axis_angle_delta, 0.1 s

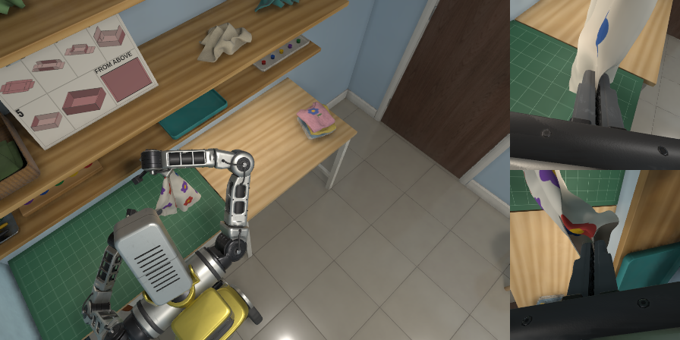R 431 -221 1273, 42 -19 -89, 88 31 36, 2. L 415 -112 1039, 22 -86 -45, -97 -24 -1, 3. Base. Camera -280 -73 2303, 38 -32 -86, -68 -73 -3

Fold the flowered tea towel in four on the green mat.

right position: 0.3 0.6 -0.4; rotation: 0.94 0.21 -0.25 3.7; gripper: 0.0
left position: 0.7 2.9 1.1; rotation: 0.91 0.03 -0.42 7.0; gripper: 0.0
base: 0.0 0.0 0.0
